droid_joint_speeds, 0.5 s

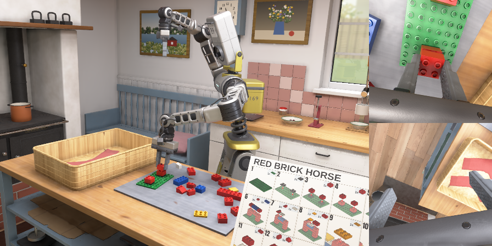R joints 156 4 -131 60 -22 106 -141, 399 -64 536, 0 0 -100, 0 100 0, 110. L joints 73 76 -92 109 74 -69 -84, 401 371 64, 12 3 -99, 86 -51 9, 30. Torso joints 468. Base. Camera 393 1793 618, -6 -97 -24, -100 5 3

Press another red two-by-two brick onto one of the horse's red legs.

[0.00, 0.00, 0.00, 0.00, 0.00, 0.00, 0.00, 0.00, 0.02, -0.11, 0.02, -0.20, 0.20, -0.14, -0.14, 1.00, 0.000, 0.000, 0.000, 0.000]
